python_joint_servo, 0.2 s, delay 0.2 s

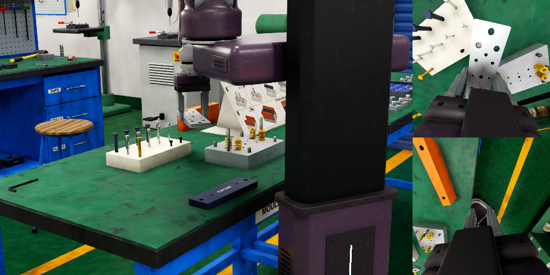R joints 45 35 31 95 1 19 -7, 331 -453 178, 1 0 -100, -63 -78 -1, 26. L joints -15 44 31 89 0 16 6, 430 88 129, 0 0 -100, -17 -99 0, 58. Torso joints 900. Base. Camera -1123 713 487, 89 -38 -25, -40 -92 -2
right.servo_j([0.781, 0.610, 0.537, 1.650, 0.022, 0.340, -0.122])
right.gripper.move(0.026)
left.servo_j([-0.267, 0.763, 0.550, 1.552, 0.000, 0.276, 0.097])
left.gripper.move(0.058)
torso.move(0.900)
base.move(0.000, 0.000, 0.000)

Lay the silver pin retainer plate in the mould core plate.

right.servo_j([0.782, 0.612, 0.537, 1.649, 0.023, 0.339, -0.123])
left.servo_j([-0.426, 0.725, 0.547, 1.577, -0.009, 0.294, -0.082])
left.gripper.move(0.048)
